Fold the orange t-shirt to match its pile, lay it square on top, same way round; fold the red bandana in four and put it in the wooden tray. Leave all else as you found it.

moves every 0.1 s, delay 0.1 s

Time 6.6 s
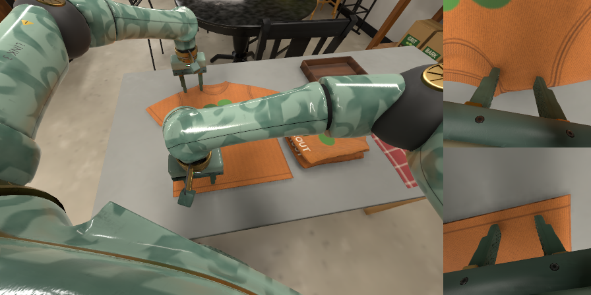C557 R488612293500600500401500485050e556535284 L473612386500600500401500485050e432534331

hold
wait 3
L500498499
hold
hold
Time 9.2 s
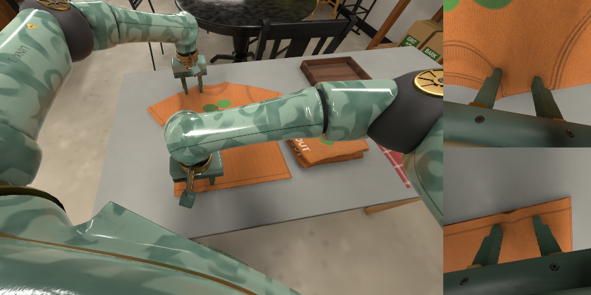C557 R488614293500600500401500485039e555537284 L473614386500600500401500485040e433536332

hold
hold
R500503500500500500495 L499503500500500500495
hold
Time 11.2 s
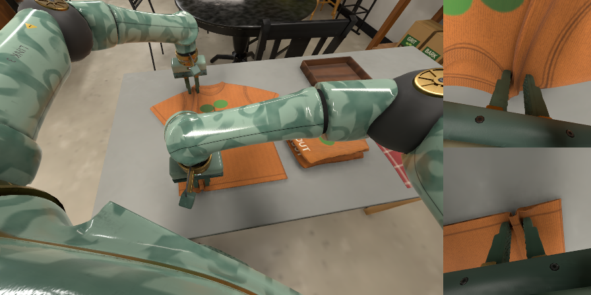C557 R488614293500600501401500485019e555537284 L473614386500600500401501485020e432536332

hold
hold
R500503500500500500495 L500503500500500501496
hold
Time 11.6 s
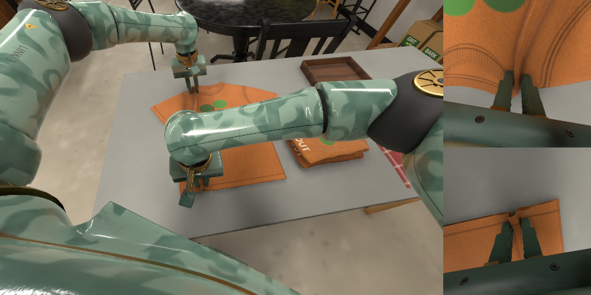C557 R488614293500600500401500485015e555537284 L473614386501600500401501485014e432536332

hold
hold
R500503500500500500497 L499503500500500500497
hold
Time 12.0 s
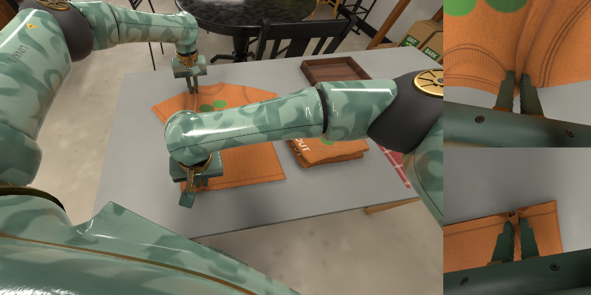C557 R487614293500600500401500485010e555537284 L474614386500600500401500485010e433536332

hold
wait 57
R502499500 L500498500
R503494500 L502494500
R503490500500500500495 L503490501
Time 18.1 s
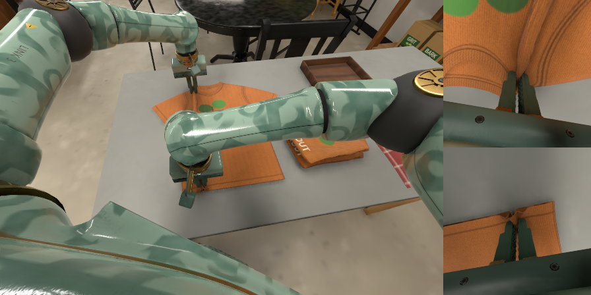C557 R488614293500600500401500485005e556536284 L474614386500600500401500485006e433535332

R504488499 L504487501500500500495
R506488499500500499500 L509485501500500498500
R509489500 L514484501500501497500
R511489500500501498500 L517482501501501496500
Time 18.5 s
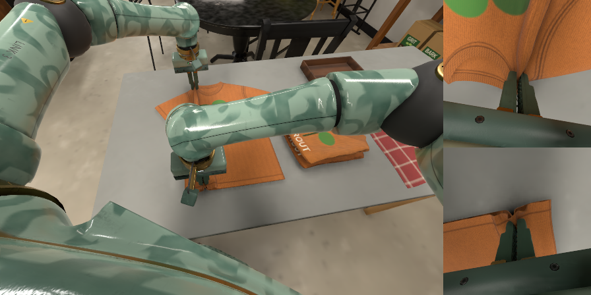C557 R490610293501600500401501485003e558533284 L476609386501600500401501485004e433533332

R512489499500502498500 L518481501501501496500
R511488500500501498500 L518482501501501496500
R511489500500501498500 L518482501501501496500
R511489500500501498500 L518482501501501496500
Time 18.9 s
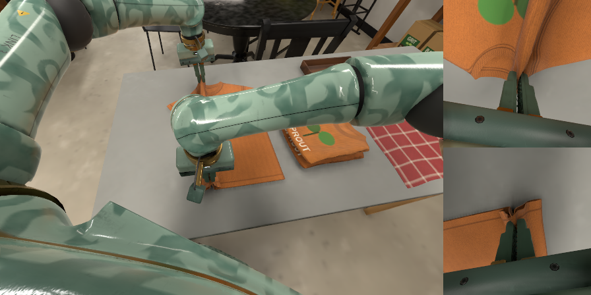C557 R494605293503600500401503487003e561528283 L483602387507600501401507487004e436531332

R511489499500501498500 L517481501500501496500
R511488500501501498500 L517482500500502496500
R511489500501502498500 L518482500501502497500
R511489499500502497500 L517483500501501497500e509491500
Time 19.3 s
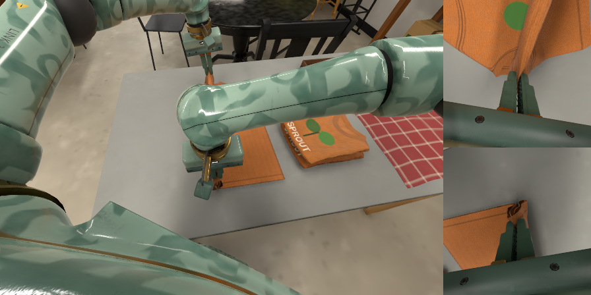C557 R499600293506600501401506488003e564524282 L490594388512599501401512489004e439528332

R511490499500501497500 L517483499501501496500
R510490499500501498500 L517484498501501496500
R510490499500501498500 L517483498501501497500
R511490498500501497500 L517483498501501497500
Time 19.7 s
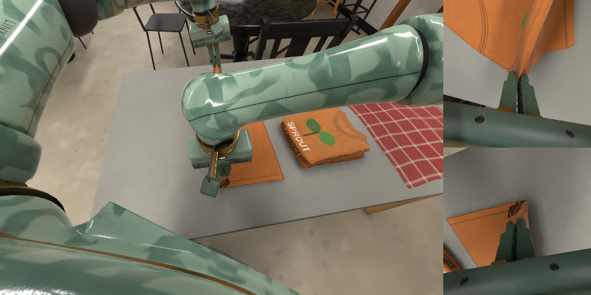C557 R503596293509600501401509490003e566519281 L497588387516599502402516491004e442525331

R511490498501501497500 L517484498501501496500
R510490498501501497500 L516484498501501496500
R510491498500501498500e506494497 L517483498501501497500
R511490499500502498500e507495497 L517483498501501497500
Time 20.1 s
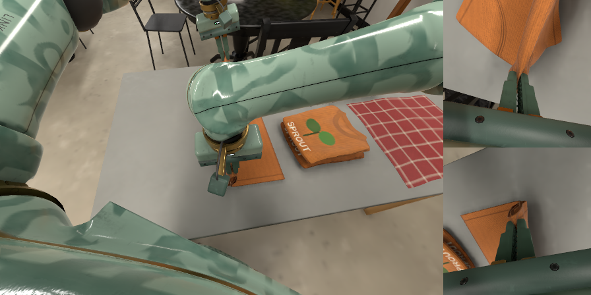C557 R508591292513599502401513492003e568514279 L505580386521598503403522492004e445522331

R511490499500502498500e505491496 L517484498501501497500
R510490499501501497500e503490496 L517484498501502496500
R510491498501501497500 L515484499
R506494498 L510490499500501498500
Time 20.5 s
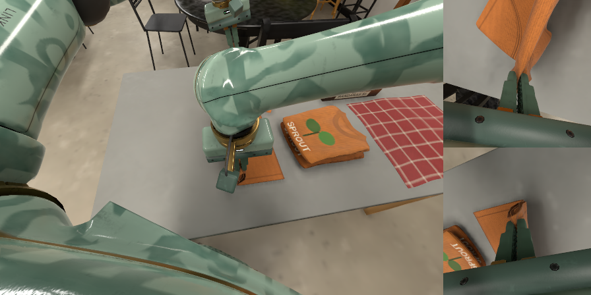C557 R512587292516599502401516494003e571511278 L512573386526597504404526494004e449520330

hold
hold
hold
hold
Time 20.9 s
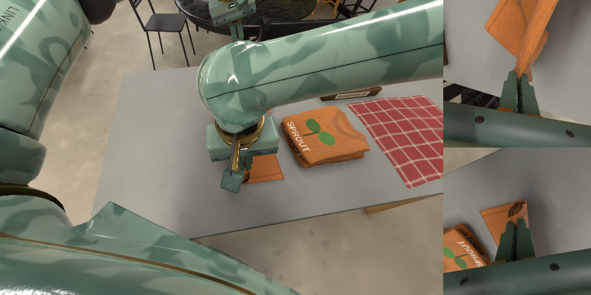C557 R514586292517598503402517495003e572510277 L514571386527596504404527495004e451520330

hold
hold
hold
hold
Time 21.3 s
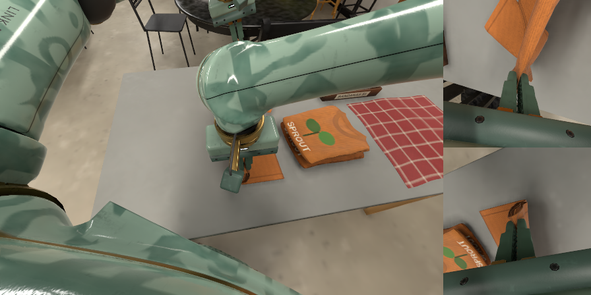C557 R514586292517598503402517495003e572510277 L514571386527596504404527495004e451520330

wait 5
R500500500 L499500499
R497503500 L494505500
R493507500500499500500 L488510501500499499500
R490508500 L485512501
R490508500 L485513500500499499500
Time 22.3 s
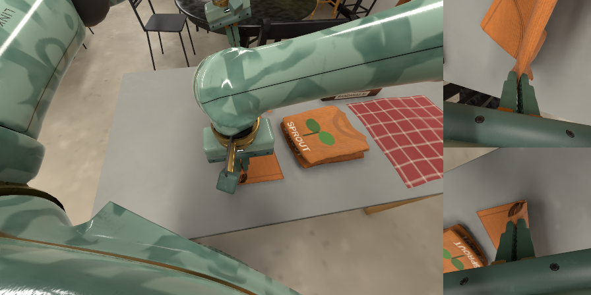C557 R512588292517598503402517494003e570511278 L511574386528596504404528494004e448521331

R490508499500499500500 L486513500500499499500
R491508500 L485513501500499499500
R490508500 L485512501
R490508500500499500500 L486512500500499499500
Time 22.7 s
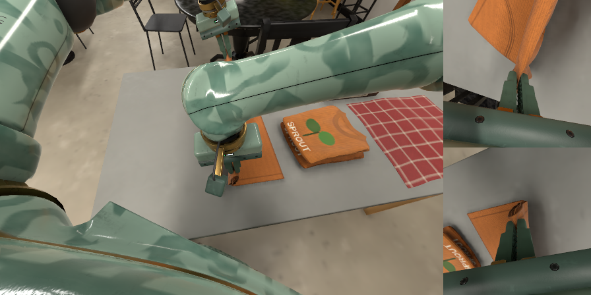C557 R508591292517598503402517493003e566513280 L506579387528596504404529493004e441523331

R490508500 L486513501
R491508500 L485513501500499499500
R491509500499499500500 L485513501e488502499
R490509500 L485513500500499499500e488502499
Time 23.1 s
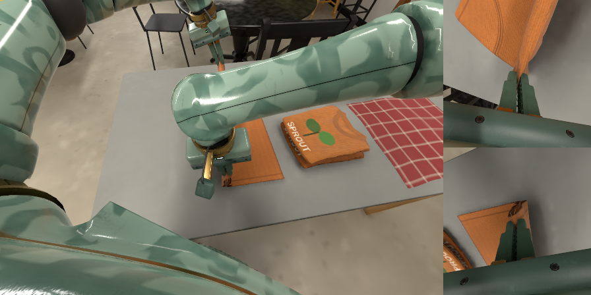C557 R504595293517598503402517492003e562516281 L499586387529595505405530492004e436526331

R490508499500499500500 L486512500e488506499
R491507499 L485512500500499499500e488508500
R492507499500499500500 L486512500
R493506499 L488511500500499499500
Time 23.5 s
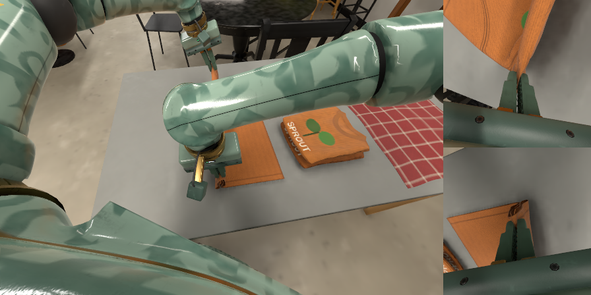C557 R500599293517598503402517490003e558519282 L493591387530595505405531490004e431528331

R494505500500499501500 L489510500
R494505500 L489510499500499500500
R493505499500499501500 L489510499
R493505498 L489510499499499500500
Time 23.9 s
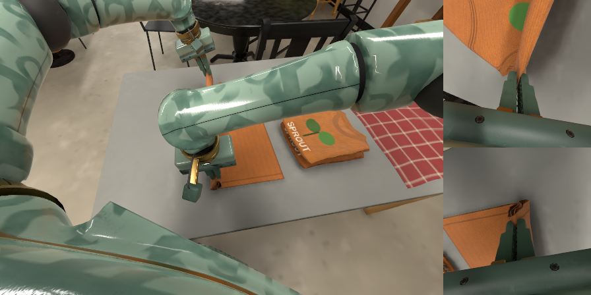C557 R497601293516599503402516489003e556522283 L488596387530595505405531489004e427531330

R494506499500499501500 L489510499
R494506500 L489510499500499500500
R494505499 L489510499
R494505498499499501500 L488509499500499499500
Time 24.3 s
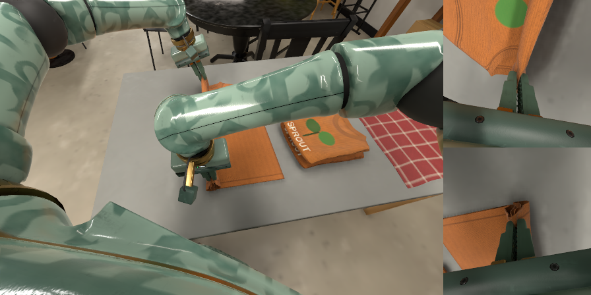C557 R495604293515599503402515488003e554524283 L483601387530595505406531488004e424533330

R494505499 L489510499
R494505500 L489510499500499500500
R494506499500499501500 L491509499500499500500
R494507498 L492508499
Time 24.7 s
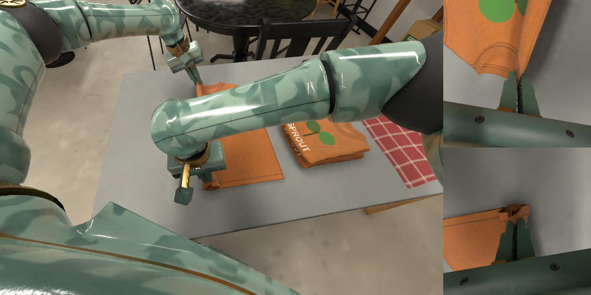C557 R492606293514599502402514487003e552526283 L479605387531595505406531487004e420535329

R494507498 L492508499
R494506499500500501500 L492508499
R494506499 L493507498
R494507498500500502500 L493507498
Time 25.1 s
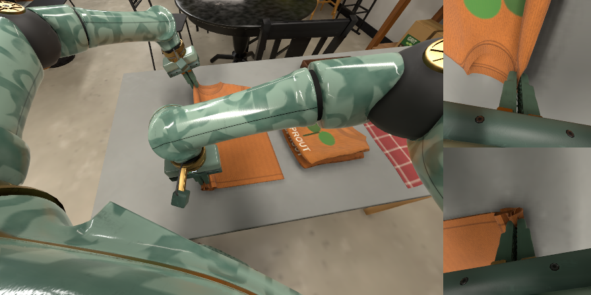C557 R490609293512599502402513486003e550529284 L476609387531595505406531486004e418537328

R494507498 L493508499500499500500
R495506498 L493508499
R496503499 L495505499
R498501499
